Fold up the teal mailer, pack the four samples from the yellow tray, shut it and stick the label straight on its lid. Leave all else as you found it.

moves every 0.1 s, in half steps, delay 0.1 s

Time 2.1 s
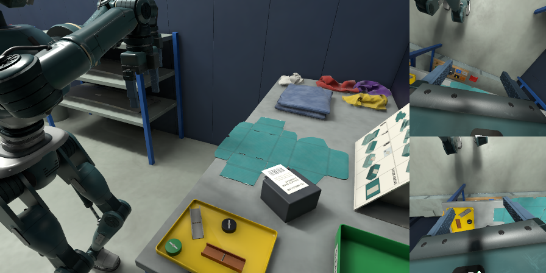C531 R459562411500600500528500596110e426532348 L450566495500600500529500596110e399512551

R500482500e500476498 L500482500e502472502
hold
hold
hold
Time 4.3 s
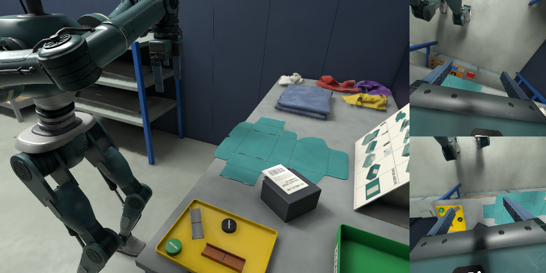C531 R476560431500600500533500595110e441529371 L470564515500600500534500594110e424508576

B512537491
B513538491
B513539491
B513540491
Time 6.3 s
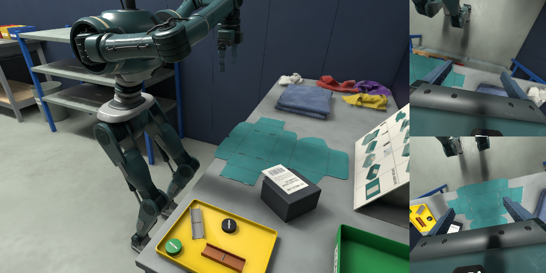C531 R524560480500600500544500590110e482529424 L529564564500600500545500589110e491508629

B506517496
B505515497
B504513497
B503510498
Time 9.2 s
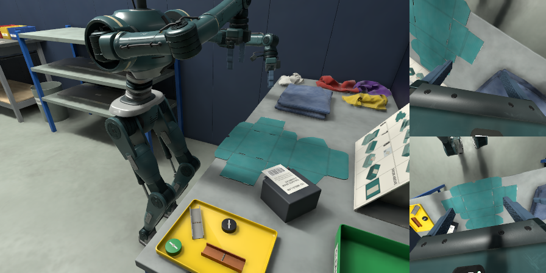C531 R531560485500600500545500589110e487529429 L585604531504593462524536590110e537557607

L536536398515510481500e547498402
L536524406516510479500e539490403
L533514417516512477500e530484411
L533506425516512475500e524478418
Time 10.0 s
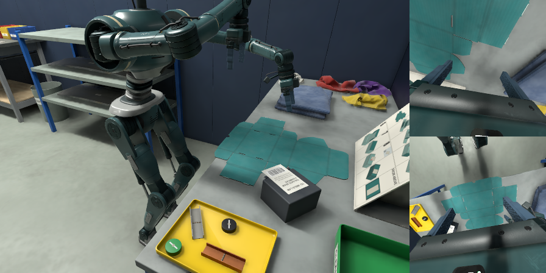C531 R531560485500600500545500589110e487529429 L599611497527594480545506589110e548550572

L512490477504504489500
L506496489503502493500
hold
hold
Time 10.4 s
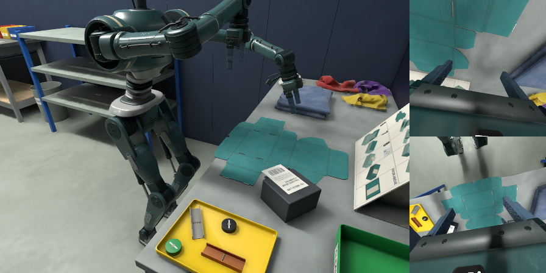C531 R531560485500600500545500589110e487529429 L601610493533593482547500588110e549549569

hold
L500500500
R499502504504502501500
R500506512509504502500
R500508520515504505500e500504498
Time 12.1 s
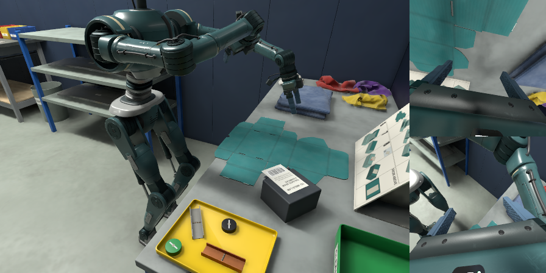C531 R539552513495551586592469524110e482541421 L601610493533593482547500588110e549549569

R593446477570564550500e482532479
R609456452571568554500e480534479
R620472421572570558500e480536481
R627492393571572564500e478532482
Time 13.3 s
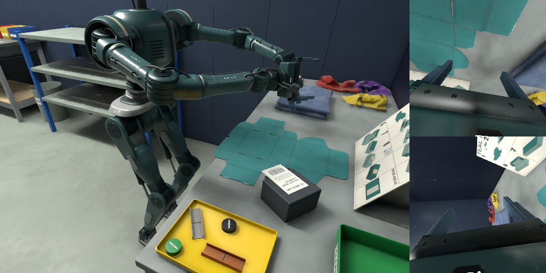C531 R596569447596516521485599493110e471556411 L601610493533593482547500588110e549549569

R469598410579572553500e495504497
R458586426573572545500e497496496
R450576440566570541500e497492496
R446564451561566535500e499490496
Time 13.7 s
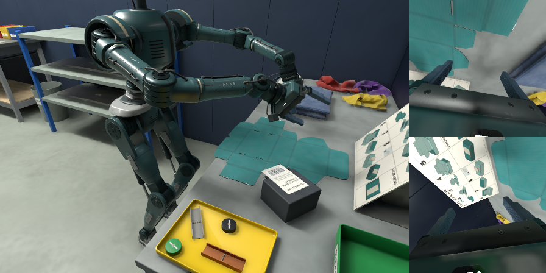C531 R589590429586549491465573558110e470556410 L601610493533593482547500588110e549549569

R442556460556564530500e499486494
R441550464550562527500e495486493
R441542468543560525500e495484493
R442534472538556521500e494480491
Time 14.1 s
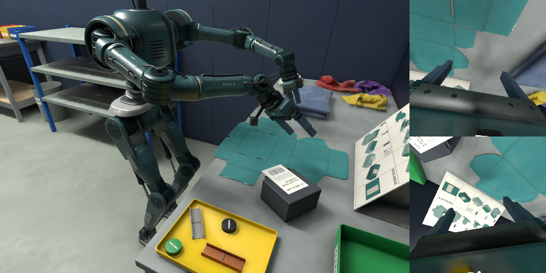C531 R577601420565573480488536592110e469554409 L601610493533593482547500588110e549549569

R444528474536552520500e492478489
R449524477532548517500e490482490
R454518480527544513500e490484490
R458514481525538512500e494486491
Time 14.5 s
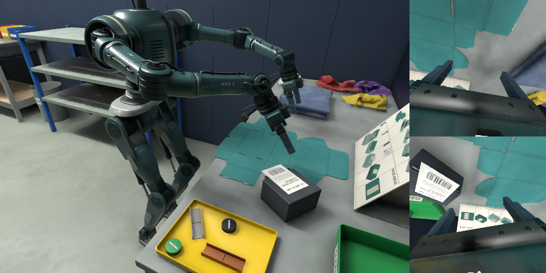C531 R565607415546586479521513597110e467550407 L601610493533593482547500588110e549549569

R465510484520532511500e497482492
R471508487516528507500e495484493
R478506490511522506500e495492495
R485504495507514505500e498498498
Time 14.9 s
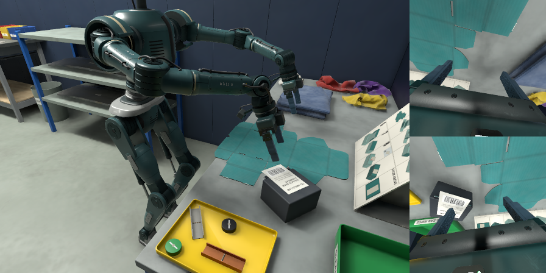C531 R558609411536592481543502590110e466547405 L601610493533593482547500588110e549549569

R491502498505508503500e500500500
Re502494500
hold
hold
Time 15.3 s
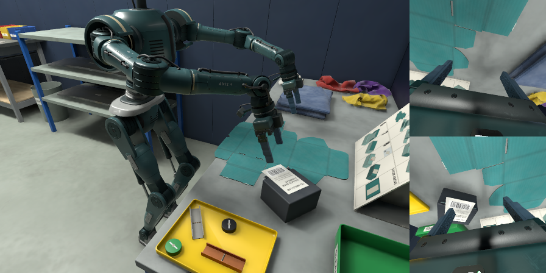C531 R557610411533593482548500588110e466546405 L601610493533593482547500588110e549549569

hold
R501502504500500500460 L496504501500500500460
R499506508500500500460 L492508499500500500460
R498508511500500500460 L492510499500500500460
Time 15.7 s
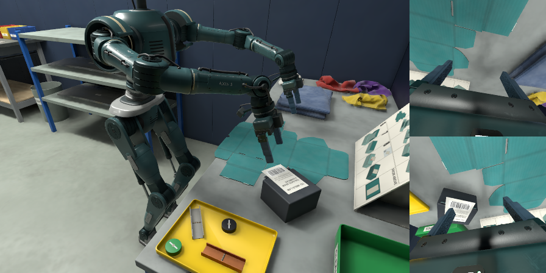C531 R557610411533593482548500588105e466546405 L600610493533593482547500588104e549549569

R498508511500500498460 L492508499500500500460
R498508511500500500460 L490508500500500502460
R498510509500498500460 L490510500500500502460
R499508508500498500460 L492510499500500500460
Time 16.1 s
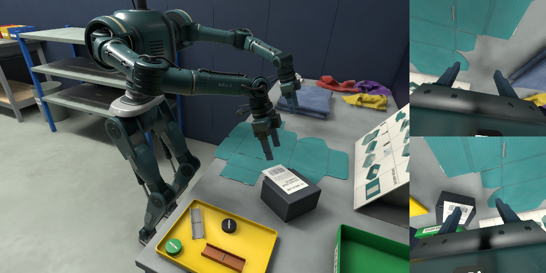C531 R556612413533593482547500588069e466547405 L598612492533593482547500588068e549550569

R499512508500500500460 L492512501500500500460
R501528504500500500460 L498530500500500500460
R502548498500500500460 L504548501500500500460
R502558491500500500462 L506558499500500500463
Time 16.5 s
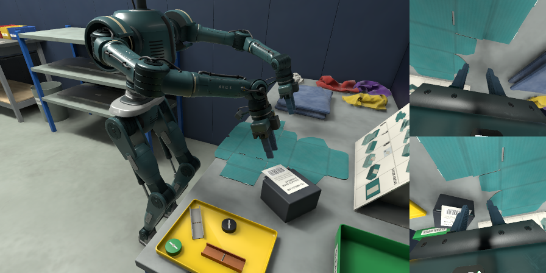C531 R556616415533593482547500588033e467550406 L597617493533593482547500588032e548553569

R503558493 L508558501e495520485
R503556493 L508558501
R503556493 L506554501
R501544496 L502544502
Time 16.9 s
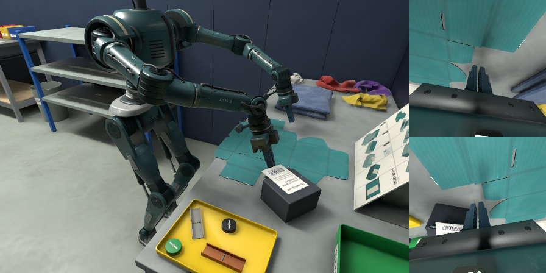C531 R557629413533593483547500588000e468556409 L599629493532593482547500588000e547558566

R500528502 L500530500
R498522502 L498524500
R498522502 L498520500
R500514500 L498512500
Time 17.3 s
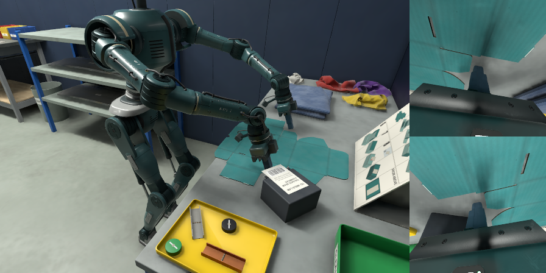C531 R557635413533593483547500588000e469559410 L599636493533593482547500588000e546561564

hold
hold
R487508508 L487506504
R474506515 L470506512
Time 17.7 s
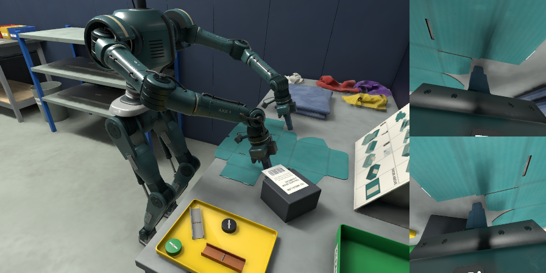C531 R557635413534592482547500588000e468559410 L599636493533593482547500588000e546561565

R451506523 L447506522502498502500
R436508526501496504500e459490467 L430506527
R431508523 L423506526502496500500e499496549
R434508518501496504500 L423506526e497498541
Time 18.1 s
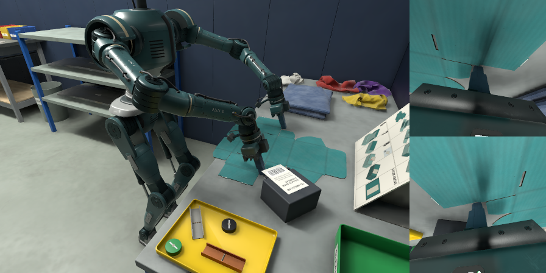C531 R548635417535592482545500589000e460558404 L588636497534592482546500589000e546561574

R436508518 L427508524500496502500e497498537
R438510517501496504500 L431508523
R455508512 L450506517
R475508507 L470504512503498504500
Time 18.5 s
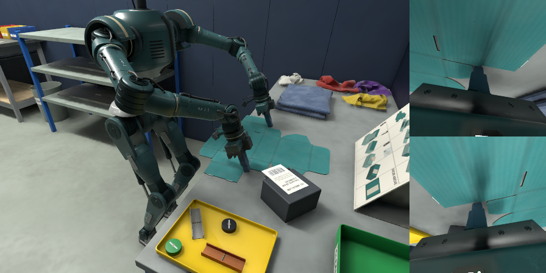C531 R536635421535592483543500590000e453557399 L574636501535592483544500590000e545561581

R486506503
R494504499 L496500501
R501496494500500502500 L506492499
R508482488 L514480499
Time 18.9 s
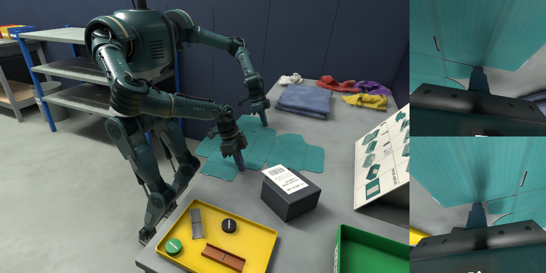C531 R534635421534592484543500590000e452557399 L572636502534593484543500590000e545560581

R503456493 L508456501
R494440501 L494440503
R493454505 L492454503
hold
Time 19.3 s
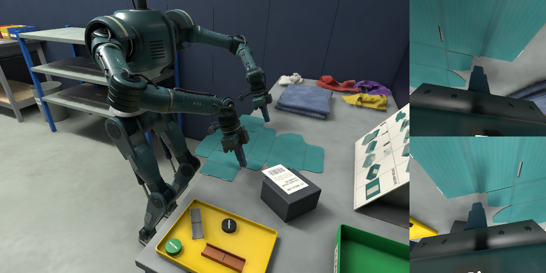C531 R534626420535592484543500590000e450553397 L573626502534593484543500590000e546556583

hold
hold
R486502535494500489540 L509504494485498509500
R471504572488500478540 L520510488473496517500
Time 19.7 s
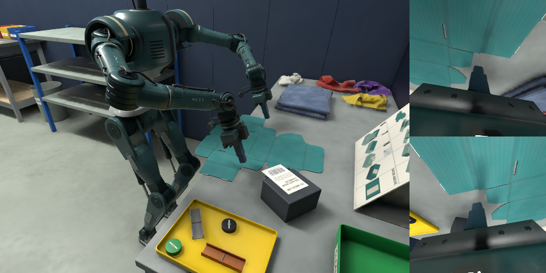C531 R534625421535592483543500590000e450553397 L573626502533593483543501590000e545557584

R462506592484500470540e497526505 L526512489467496520500
R464504592486500470540 L524510487467496520500
R464504592486498470540 L524510487469496520500
R464504590484498470540 L526508485467496520500e494510511
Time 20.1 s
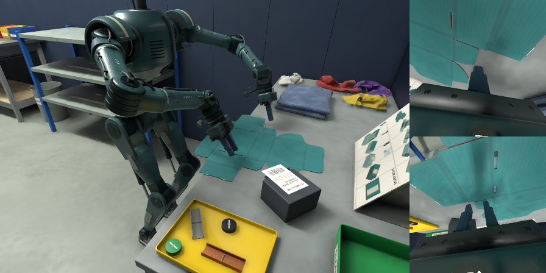C531 R526626440553581475543500590035e451561399 L578628500520591463538528588000e543560589

R464502592484500470540 L526508485467496522500
R464500592486500470500 L526506487467496520500
R464502592486500470500e537566560 L524506487467496520500
R465508586487500472500e539562568 L524504487467496520500
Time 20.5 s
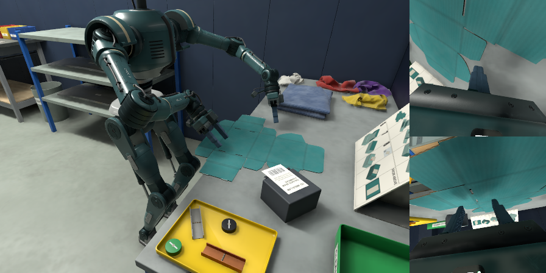C531 R517626459569564467543500590071e457574409 L584630497509582443529553580000e542564590

R475524564490500479500 L524504485467496520500
R484540535494500489500 L524506485467496520500
R494540513 L524504485467496520500
R500530502 L524502487467496520500
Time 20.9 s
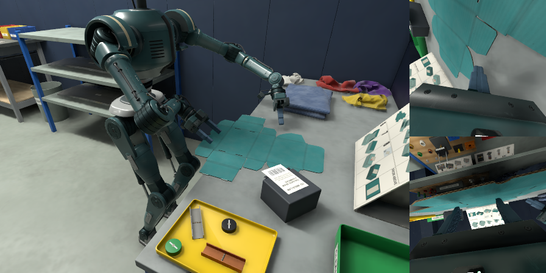C531 R512632471576553463543500590080e460584419 L590630494500567425516574566000e539573585

R502522498 L526502489467496520500
R502524498 L526502489469496520500
R502524498 L517502491482496511500
R502522500e503504506 L506500497494498503500
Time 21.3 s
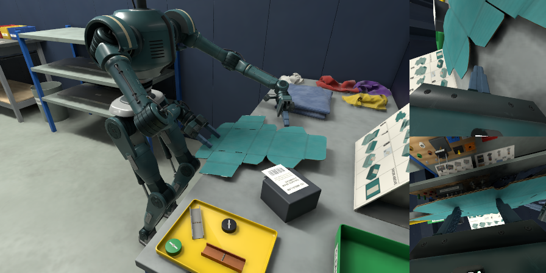C531 R513637470577553463543500590080e459586420 L595631492494548412503588548000e538579575

hold
R502504500 L500500502500500500500
L500502500
hold
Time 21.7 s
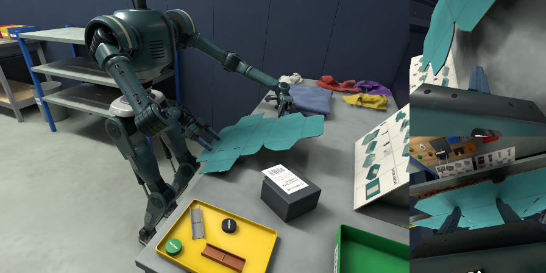C531 R513639470576553463543500590080e460586420 L596631492494547412503588547000e538579575

hold
hold
L487500476
L477500451
L471502440
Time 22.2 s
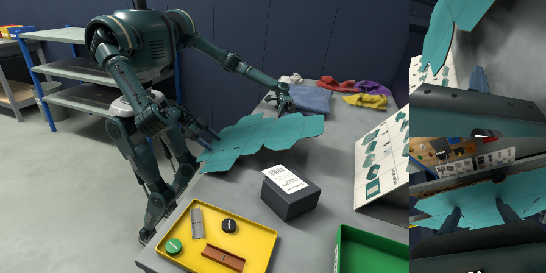C531 R513639470576553463543500590080e460586420 L594631489494547412503588547000e537580574

L473502442
L473500442
R502496500 L473498444e502498479
R508466497 L484500466
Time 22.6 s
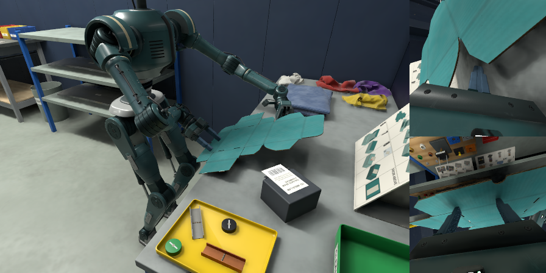C531 R513639470576553463543500590080e460585420 L588631476494547412503588547000e537581569

R521438490 L494500489
R551452476e516462479 L498498500498500500500
R578480461e519460482 L498498500496502501500
R591496455e516466487 L500498500496502501500
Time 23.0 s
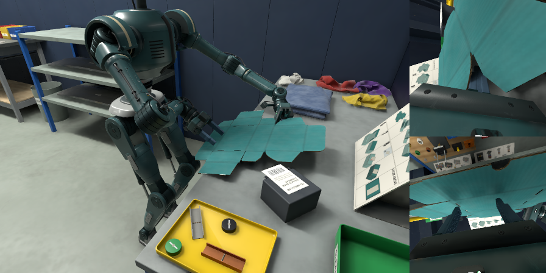C531 R521630467576553463543500590080e463579416 L586631473494546411503589546000e537581569

R586500458e513474492 L498498500496502501500
R552518474e508492501 L496496503496502501500
R519534490e501508508 L496494503494504501500
R500532500500498500500 L491472504488514500500
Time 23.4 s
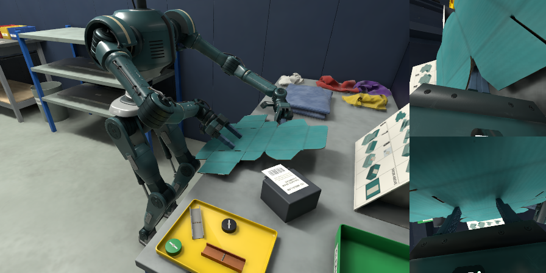C531 R535631460577552463543500590080e464576416 L586631474492544410503590544000e536582569

L481450508482524501500
R494520499 L472440511478532504500
L466444516481534506500
L455444520487532504500
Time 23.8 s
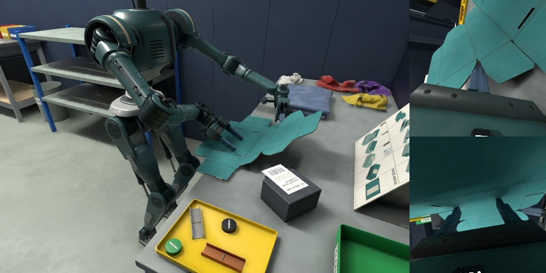C531 R536633460578551463543499590080e464576416 L581621476475532409508595531000e537580567

L445448524494530503500
L436458530498520502500
L429466533498510502500e490502587
L423482536
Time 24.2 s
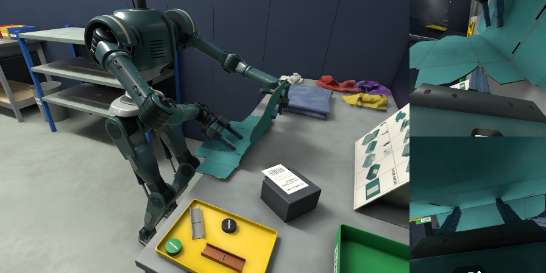C531 R536632460579550464543498590080e464576416 L569612482460528413512596526000e536580580

L417494534
L416510530500504502500
L425530534
L440534529
